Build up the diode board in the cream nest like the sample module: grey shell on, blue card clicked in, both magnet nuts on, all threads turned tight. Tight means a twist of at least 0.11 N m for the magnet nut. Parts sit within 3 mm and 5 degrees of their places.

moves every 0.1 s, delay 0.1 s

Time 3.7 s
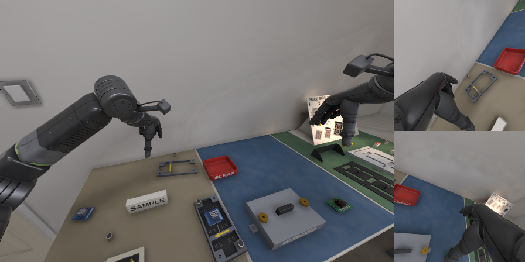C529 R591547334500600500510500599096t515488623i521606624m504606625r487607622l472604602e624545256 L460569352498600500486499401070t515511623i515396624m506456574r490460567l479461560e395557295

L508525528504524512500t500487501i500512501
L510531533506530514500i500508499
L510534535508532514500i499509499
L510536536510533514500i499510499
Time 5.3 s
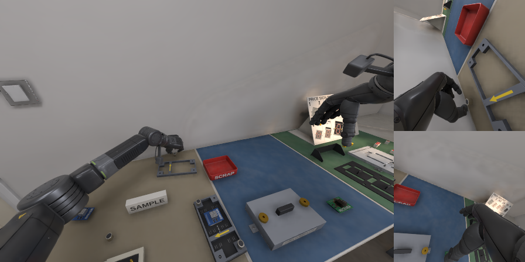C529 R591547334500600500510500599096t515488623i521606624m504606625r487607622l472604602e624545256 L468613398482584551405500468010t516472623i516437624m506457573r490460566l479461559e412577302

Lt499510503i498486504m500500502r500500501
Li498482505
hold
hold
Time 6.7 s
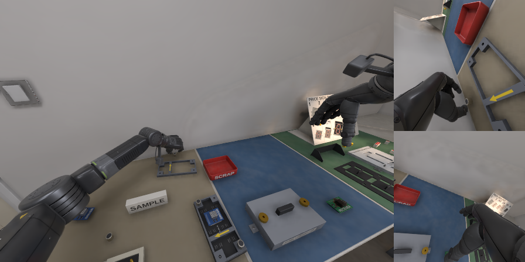C529 R591547334500600500510500599096t515488623i521606624m504606625r487607622l472604602e624545256 L468615399482584551405500468018t515476624i515430626m506457575r490460566l478461560e413577303

L496515508
L497511506
hold
hold
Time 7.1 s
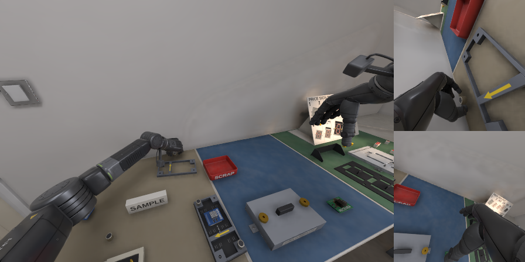C529 R591547334500600500510500599096t515488623i521606624m504606625r487607622l472604602e624545256 L467621402482584551405500468018t515476624i515430626m506457575r490460566l478461560e416580303

L499499499
hold
hold
L500499499500501500500t500495500i500506500
hold
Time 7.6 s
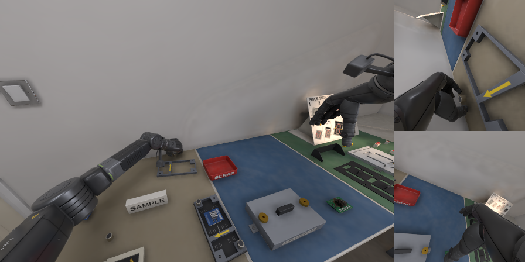C529 R591547334500600500510500599096t515488623i521606624m504606625r487607622l472604602e624545256 L466621403482584551405500468018t515476624i515430626m506457575r490460566l478461560e416580303

L499499499t500495500i500507500
Lt500495500i500507500
Lt500496500i501507500
Lt500496500i501508500
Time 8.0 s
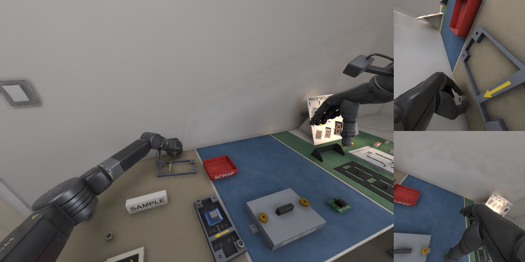C529 R591547334500600500510500599096t515488623i521606624m504606625r487607622l472604602e624545256 L467621403483584552405500469009t515471624i515437626m506457575r490460566l478461560e416580303

Lt500499500i501504499
Lt500495498i501508497m500500499r500500499l500500499
Lt501490497i502511496m500500497r500500497l501500497
Lt501493498i501507498
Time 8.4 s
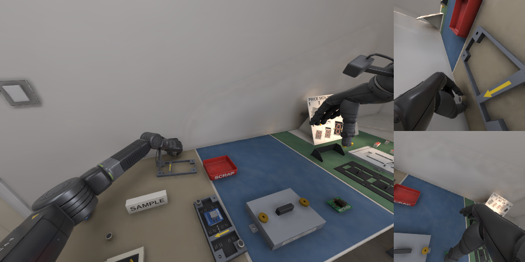C529 R591547334500600500510500599096t515488623i521606624m504606625r487607622l472604602e624545256 L466621403483584552405500469006t515470625i516440626m506457574r490460566l478461560e416580303

Lt501495499i501505499m500500497r500500497l501499497
Lm500500497r500500497l500500498
Lt500495499m500500497l500499498
L500496499i501506498m500500497r500499498l500499498
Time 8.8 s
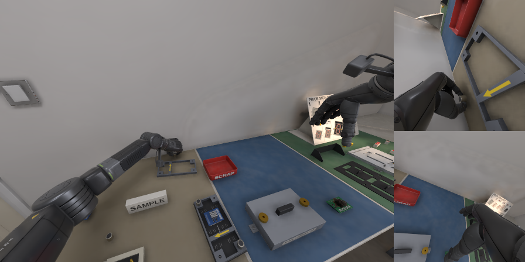C529 R591547334500600500510500599096t515488623i521606624m504606625r487607622l472604602e624545256 L466621403483584552405500468005t516469624i516441626m506456571r490460562l479460556e416580303

L500490497t500494499m500500497
L499481493r500499499
L497472488i500505498r500499499
L490472480
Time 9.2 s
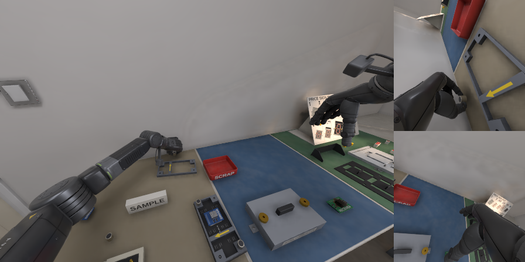C529 R591547334500600500510500599096t515488623i521606624m504606625r487607622l472604602e624545256 L467618401483584551405500469005t515469625i516441626m506456567r490459560l479459554e415579303

L481480470e464493484
L472491464t501494498i501506498e456497477
L468497460t501493498i501507498e455499472
L467500459t501492498i501508498m500499498r500499498l500500499
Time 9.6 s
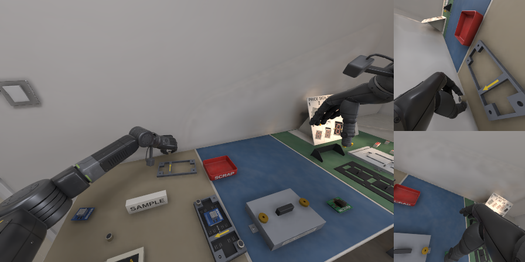C529 R591547334500600500510500599096t515488623i521606624m504606625r487607622l472604602e624545256 L460610391482584552405500468005t515469625i516440626m506456567r490459560l479459554e401576297

L467499460t501491497i502510497l500499498
L467499460t501490497i502511497m500500497r500499498
L467499459t501489497i502512496m500500498r499499498l500499498
L468500460m500500498
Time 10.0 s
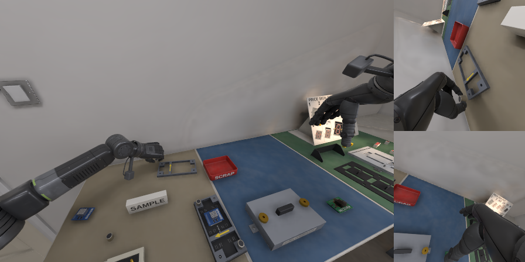C529 R591548334500600500510500599096t515488623i521606624m504606625r487607622l472604602e624545256 L447610375483584552405500468005t516468624i516441626m506455565r490458558l478459552e384576284

L467500459
L467499460
L467499460
L472504466
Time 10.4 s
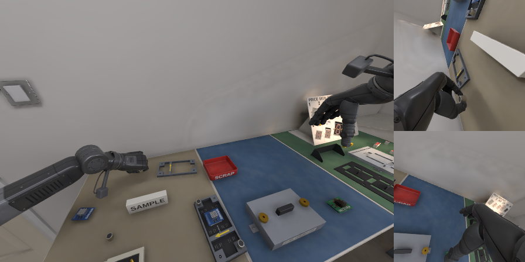C529 R591548334500600500510500599096t515488623i521606624m504606625r487607622l472604602e624545256 L434610359483584552405500468005t516468624i516441626m506455563r490457556l478458551e372573267

L479514473
L488520483t500491497i501509497
L495519493t500494498i500506498
L499512498500499500500t500495499i500505499m500500501r500500501l501501501
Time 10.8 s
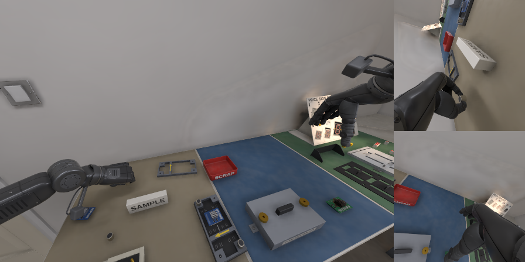C529 R591547334500600500510500599096t515488623i521606624m504606625r487607622l472604602e624545257 L425615349483584552405500468005t516468624i516441626m506455563r490457556l478458551e365569255

L500505500m500500502r500501502l501501502
L501500499500500500500i501506498m500501503
Lr500501502
hold
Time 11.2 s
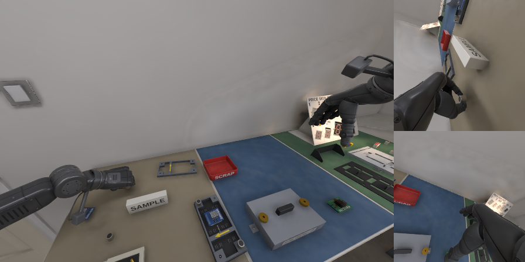C529 R591548334500600500510500599096t515488623i521606624m504606625r487607622l472604602e624545256 L424619348482584551405500468005t515468624i515440626m506456565r490458558l478459553e365569254

hold
hold
L500500499
L500502499
L500504499
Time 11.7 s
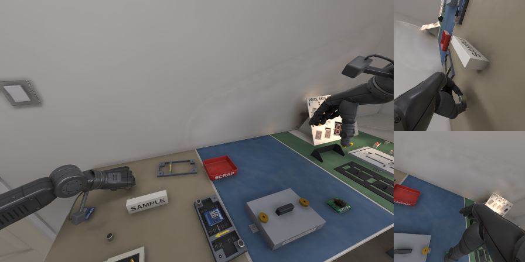C529 R591548334500600500510500599096t515488623i521606624m504606625r487607622l472604602e624545256 L425619348483584551405500468005t515469624i516441626m506456566r490459559l479459553e365569255

L500505500
L500504499
L500503499
L500502499
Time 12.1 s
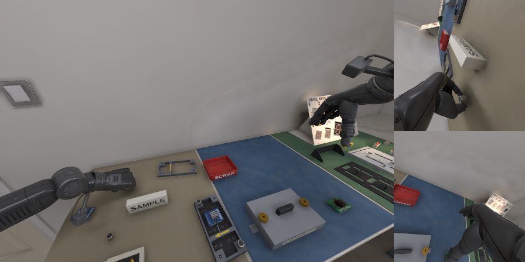C529 R591548334500600500510500599096t515488623i521606624m504606625r487607622l472604602e624545256 L425621348483584551405500468005t515469624i516441626m506456566r490459559l479459553e366570255

hold
L500500499
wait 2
L500499499t501493498
hold
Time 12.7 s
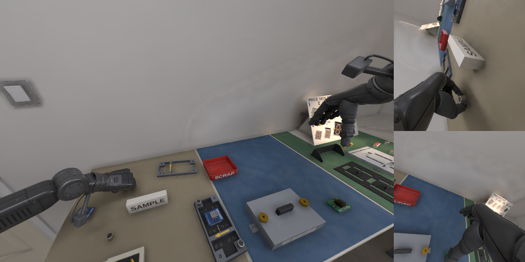C529 R591548334500600500510500599096t515488623i521606624m504606625r487607622l472604602e624545256 L425622348483584552405500468005t515469624i516441626m506456566r490459559l479459553e365570255

Lr500499499
hold
hold
hold
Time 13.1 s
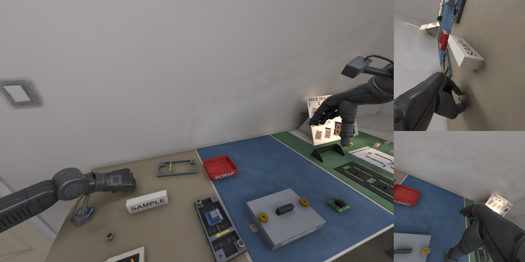C529 R591548334500600500510500599096t515488623i521606624m504606625r487607622l472604602e624545256 L425622348483584551405500468005t516468624i516440626m506456566r490458559l479459553e366570255

Lt500497499i500503499
Lt500501500i500501500
Li500499500
Lt500501500i500498500
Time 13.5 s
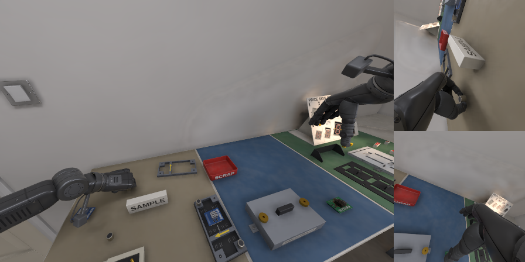C529 R591548334500600500510500599096t515488623i521606624m504606625r487607622l472604602e624545256 L425622348483584551405500468006t515470624i516440626m506456566r490458558l479459553e366570255

Lt500501500i500497500
L500497499t500502500i499496500
L501492498t500509500i499488500m500500502r500501502l500500502
L501484497t500514500i500484500m500500505r500501504
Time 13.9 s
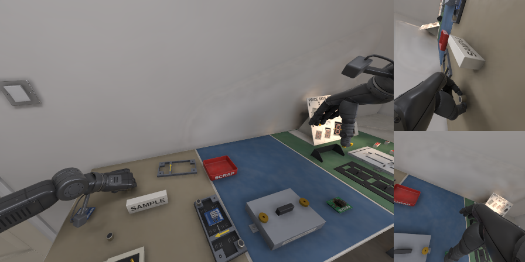C529 R591548334500600500510500599096t515488623i521606624m504606625r487607622l472604602e624545256 L425621348483584551405500468010t515472624i515437626m506456566r490458558l478459553e366570255

L503475495500499500500t500517500i500483500m500500505r500500504
L507469496499497499500t500517500i500484500m500500505r500499503l500500502
L519470507494487497500t500518500i500484500r500500502
L531475521489476494500t500518500i500483500m500500502r500500502l500500502
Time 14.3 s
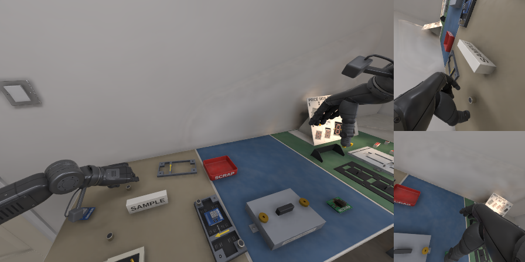C529 R591547334500600500510500599096t515488623i521606624m504606625r487607622l472604602e624545256 L426612347482585550406500465041t515492625i515415626m506456572r490458563l478459556e365568254

L539479531486468492500t500518498i500483498
L541482534486466490500i500488497m500500501r500501501l500500501
L542487532489466489500t500506499i500494498r500501501
L541492530491466488500l500501501e545504550
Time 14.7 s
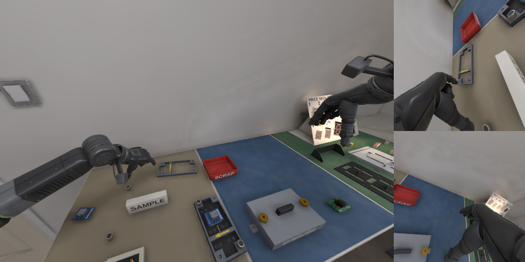C529 R591548334500600500510500599096t515488623i521606624m504606625r487607622l472604602e624545256 L441604358477595523430500429070t515511623i515396624m506456574r490459565l478459557e377574275

L538500527493468488500r500501501
L535505525495470489500
L533511522497472491500l501500501
L531513521498474491500
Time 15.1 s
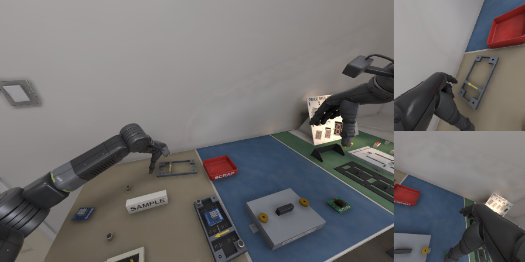C529 R591547334500600500510500599096t515488623i521606624m504606625r487607622l472604602e624545256 L457605368486599505467500406072t515512623i515394623m506456574r490460566l478460558e394576293

L530515520499474491500l501500501
L528514518500475492500l500501501
L523511514501480493500
L516507509501487495500
